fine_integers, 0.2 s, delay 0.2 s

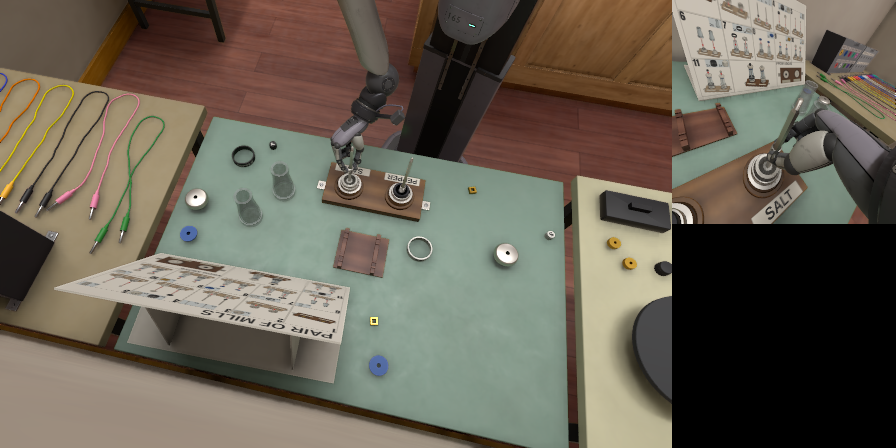R 501 -60 111, 32 38 -87, 77 -64 0, 3, tips 13 28 104, 14 50 105, 6 37 54, -8 31 51. Base. Camera 943 168 897, -35 -21 -91, -54 84 2
50072,-5994,11069,-25769,-12082,-6864,269,1279,2805,10423,1406,4985,10532,569,3683,5419,-825,3074,5060,0,0,0

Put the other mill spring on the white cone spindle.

50001,-5982,7120,-25762,-12077,-6899,0,1358,3764,10123,1512,4086,10234,565,3683,5408,-827,3124,5046,-24,8,-2
